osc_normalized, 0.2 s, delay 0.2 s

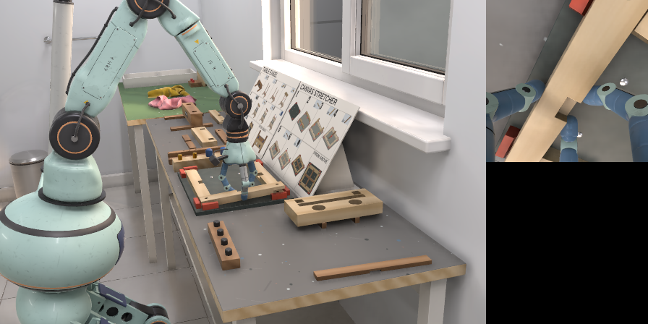R 378 -9 35, 1 -2 -100, 2 100 -2, 36, tips 0 -32 147, 19 13 145, -18 13 144. Base. Camera 44 -1341 585, 24 92 -32, 96 -26 -5

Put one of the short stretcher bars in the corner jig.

[-0.002, -0.001, -0.017, 0.000, 0.000, 0.000, 0.70, 0.000, 0.000, 0.000, 0.000, 0.000, 0.000, 0.000, 0.000, 0.000, 0.000, 0.000, 0.000]
